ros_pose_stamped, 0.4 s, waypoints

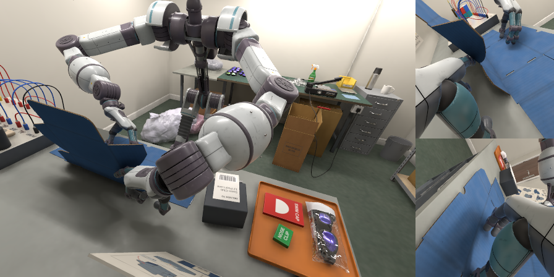R 621 -81 23, 54 3 -84, 5 100 6, 81, tips 19 6 153, 29 109 154, 6 108 154. L 817 193 55, -8 -9 -99, 9 99 -10, 70, tips 24 -26 133, 37 -177 119, 8 -55 93. Base. Camera 1109 436 491, -82 -25 -51, -34 94 9
right_pose: {position: {x: 0.6205, y: -0.0812, z: 0.0226}, orientation: {x: 0.032, y: 0.958, z: 0.025, w: 0.283}}
right_gripper: {position: 0.0814}
right_thumb: {thumb_x: 0.0190, thumb_y: 0.0064, thumb_z: 0.1528}
right_index: {index_x: 0.0292, index_y: 0.1088, index_z: 0.1542}
right_middle: {middle_x: 0.0058, middle_y: 0.1077, middle_z: 0.1540}
left_pose: {position: {x: 0.8174, y: 0.1935, z: 0.0550}, orientation: {x: -0.046, y: -0.997, z: 0.047, w: 0.038}}
left_gripper: {position: 0.0697}
left_thumb: {thumb_x: 0.0240, thumb_y: -0.0258, thumb_z: 0.1334}
left_index: {index_x: 0.0370, index_y: -0.1772, index_z: 0.1192}
left_middle: {middle_x: 0.0083, middle_y: -0.0545, middle_z: 0.0933}
base: {forward: 0.0000, left: 0.0000, turn_left: 0.000}

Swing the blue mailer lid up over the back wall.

right_pose: {position: {x: 0.6218, y: -0.0818, z: 0.0135}, orientation: {x: 0.030, y: 0.959, z: 0.028, w: 0.280}}
right_gripper: {position: 0.0662}
right_thumb: {thumb_x: 0.0272, thumb_y: 0.0105, thumb_z: 0.1539}
right_index: {index_x: 0.0324, index_y: 0.1078, index_z: 0.1554}
right_middle: {middle_x: 0.0058, middle_y: 0.1078, middle_z: 0.1540}
left_pose: {position: {x: 0.7714, y: 0.1870, z: 0.0397}, orientation: {x: -0.047, y: -0.996, z: 0.078, w: 0.007}}
left_gripper: {position: 0.0695}
left_thumb: {thumb_x: 0.0238, thumb_y: -0.0252, thumb_z: 0.1331}
left_index: {index_x: 0.0398, index_y: -0.1763, index_z: 0.1196}
left_middle: {middle_x: 0.0083, middle_y: -0.0545, middle_z: 0.0935}
base: {forward: -0.0002, left: 0.0000, turn_left: 0.000}
